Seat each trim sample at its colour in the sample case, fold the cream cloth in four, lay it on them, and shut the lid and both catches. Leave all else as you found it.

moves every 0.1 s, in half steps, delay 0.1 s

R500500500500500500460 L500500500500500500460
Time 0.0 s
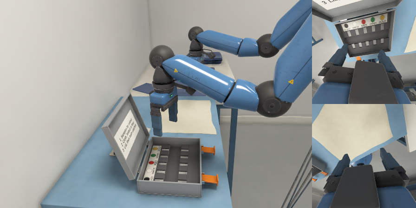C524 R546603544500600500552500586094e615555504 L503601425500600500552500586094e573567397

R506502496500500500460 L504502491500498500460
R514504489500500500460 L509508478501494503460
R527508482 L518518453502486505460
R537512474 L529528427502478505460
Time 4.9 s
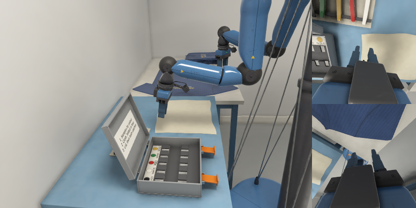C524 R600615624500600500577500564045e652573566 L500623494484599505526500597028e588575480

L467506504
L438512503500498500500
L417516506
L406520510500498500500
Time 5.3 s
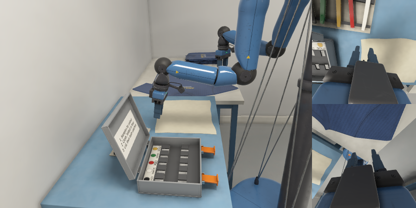C524 R600615624500600500577500564045e652573566 L490625495484599505525500597028e576575481

L412522510
L432522507499498502500
L454522504499498502500
L477522502
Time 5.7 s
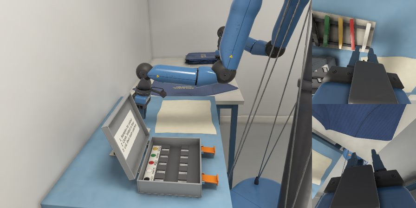C524 R600615624500600500577500564045e652573566 L473631497484599504524500597028e561572484

L490520502
L497516501
L498510499
L500504500
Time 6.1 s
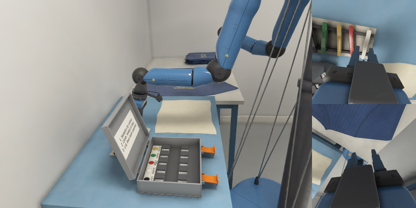C524 R600615624500600500577500564045e652573566 L471635497484599504524500597028e559572484

hold
hold
hold
L500506504500502500500
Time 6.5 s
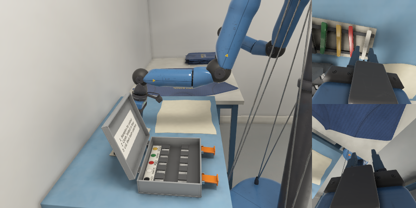C524 R600615624500600500577500564045e652573566 L471635497483599504524500597028e560572484

L498512508
L496520509500504500500
L496526509
L497526505500502500500
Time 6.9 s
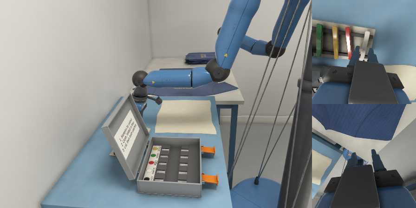C524 R600615624500600500577500564045e652573566 L470639499484599504526500597028e558571484

L499520502
hold
hold
L500498500500500500480
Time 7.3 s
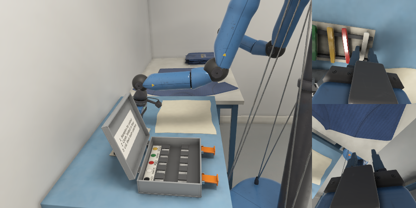C524 R600615624500600500577500564045e652573566 L470642500484599504526500596028e557571485

hold
hold
hold
hold
hold
